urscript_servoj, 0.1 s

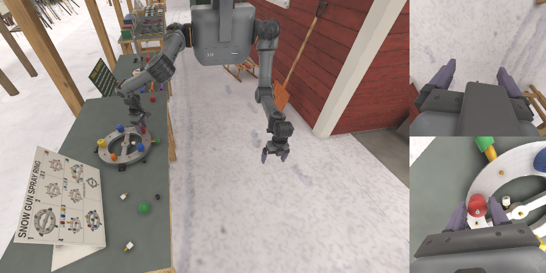R joints 88 6 123 115 60 -15 -98, 236 -514 67, 0 0 -100, 95 -33 0, 49. L joints 20 -1 -6 82 4 -102 1, 542 206 48, 0 0 -100, 0 -100 0, 94. Torso joints 531. Base. Camera 1157 -175 832, -73 4 -69, 8 100 -3
servoj([1.5364, 0.1015, 2.1485, 2.0064, 1.0475, -0.2625, -1.7142]) # right
rq_move(122) # right
servoj([0.3437, -0.0193, -0.0990, 1.4285, 0.0761, -1.7729, 0.0251]) # left
rq_move(0) # left
set_torso([0.531])
set_base([0.000, 0.000, 0.0000])

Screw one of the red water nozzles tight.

rq_move(168) # right
